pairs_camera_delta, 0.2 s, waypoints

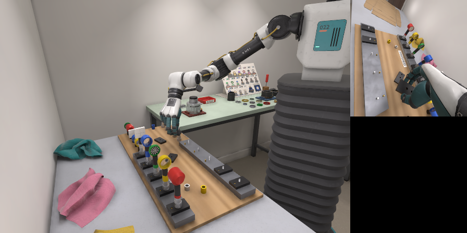R -3 61 861, 3 94 34, -34 33 -88, 29, tips 15 22 124, 24 65 126, 6 66 125, -10 42 56, -22 42 51. Base. Camera 459, -4 -94 -34

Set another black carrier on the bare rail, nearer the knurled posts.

position x=+61 y=+8 z=-29 rotation rx=-1.0 ry=-21.5 rz=-8.2 grip=-15 thumb thumb_x=+1 thumb_y=+16 thumb_z=-3 index index_x=-1 index_y=-9 index_z=-2 middle middle_x=+0 middle_y=-7 middle_z=-3 ring ring_x=+0 ring_y=+0 ring_z=+0 little little_x=+0 little_y=+0 little_z=+0 | base forward=+0 left=+0 turn_left=+0.0
